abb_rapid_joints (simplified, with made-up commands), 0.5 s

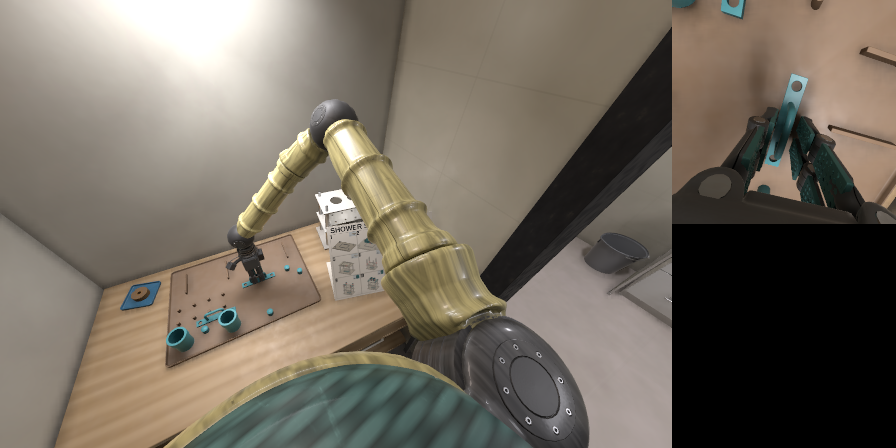R joints 106 18 35 96 -73 -40 -17, 737 -92 43, 0 1 -100, 98 -17 0, 28. Torso joints 775. Base. Head -36 43. Camera 117 -49 829, 59 -42 -68, -58 -81 0
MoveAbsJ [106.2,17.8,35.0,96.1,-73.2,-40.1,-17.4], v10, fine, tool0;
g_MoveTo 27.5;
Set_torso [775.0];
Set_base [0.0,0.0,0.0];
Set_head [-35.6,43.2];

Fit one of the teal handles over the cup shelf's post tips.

MoveAbsJ [106.6,17.9,35.1,96.4,-72.9,-40.3,-17.6], v10, fine, tool0;
g_MoveTo 0.1;
Set_head [-35.5,43.1];
